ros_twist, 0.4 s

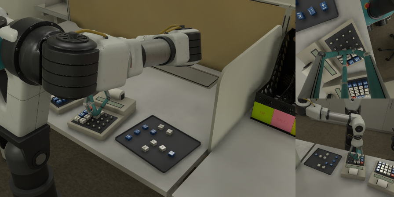R 390 132 55, 1 0 -100, -59 81 0, 0, tips 0 -4 199, 6 3 199, -7 4 199. Camera -344 -670 821, 67 50 -55, 61 -79 1

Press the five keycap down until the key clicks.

twist: {linear: {x: 0.007, y: -0.028, z: 0.048}, angular: {x: 0.00, y: 0.00, z: -0.13}}
gripper: {position: 0.009}
thumb: {thumb_x: 0.000, thumb_y: -0.033, thumb_z: 0.004}
index: {index_x: 0.028, index_y: 0.016, index_z: 0.004}
middle: {middle_x: -0.026, middle_y: 0.018, middle_z: 0.004}
